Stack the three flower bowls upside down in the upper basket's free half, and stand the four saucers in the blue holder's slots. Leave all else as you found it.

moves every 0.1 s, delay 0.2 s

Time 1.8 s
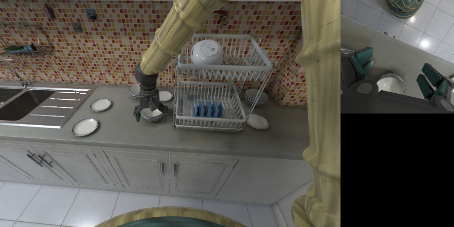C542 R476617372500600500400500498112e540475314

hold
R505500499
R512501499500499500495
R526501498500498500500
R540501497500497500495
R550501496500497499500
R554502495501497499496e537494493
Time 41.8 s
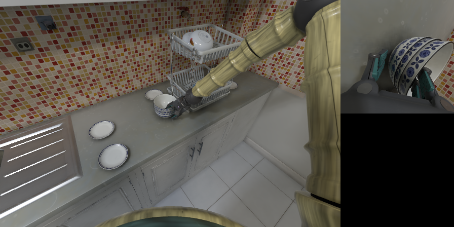C542 R500648419454579541442439553059e580508342

hold
R499499500500500500460
R499499500500500500460
R499500500500500500460
R501500500500500500460
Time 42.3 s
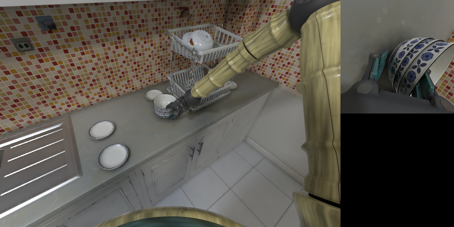C542 R500648419454579541442438553042e579508342

R500501500500500499460
hold
hold
hold
R500500500
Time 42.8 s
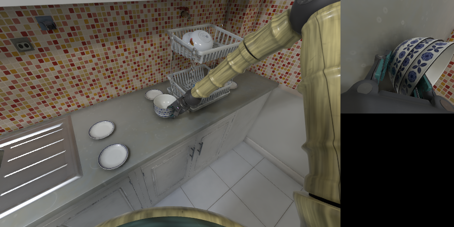C542 R500648419454578542442438553041e580508343

hold
hold
hold
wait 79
R500493499499500498500
R501485499498500497500
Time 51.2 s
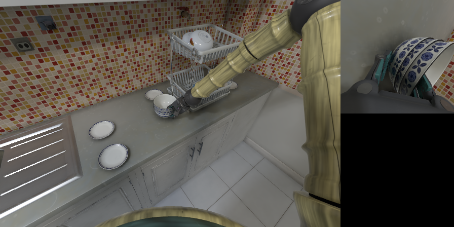C542 R500648419454578541442438553040e580508342

R501474498497500496500
R502466496497500497500
R503464494497499496500
R504467493498498496500
R505470491498495495500e511483483
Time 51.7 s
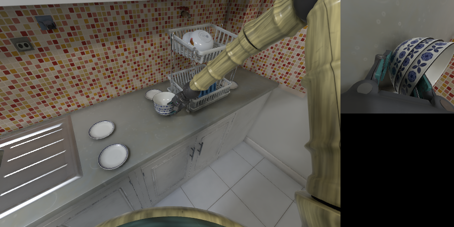C542 R501638417460585535437447557040e574497335

R506471489498491495500e518487484
R509473486498488494500e520489485
R509475484498486494500e520490486
R509475482498485493500e519491486
R509476482498485493500
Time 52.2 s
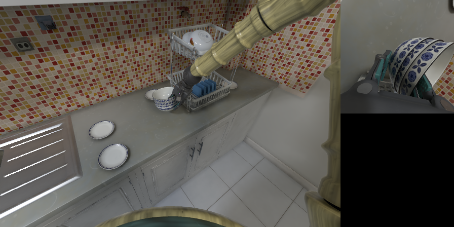C542 R505623410468592523420461547040e579489327

R509476482498484493500
R510476483498484493500
R511475485499484493500
R512475486499485493500
R513475488499485493500
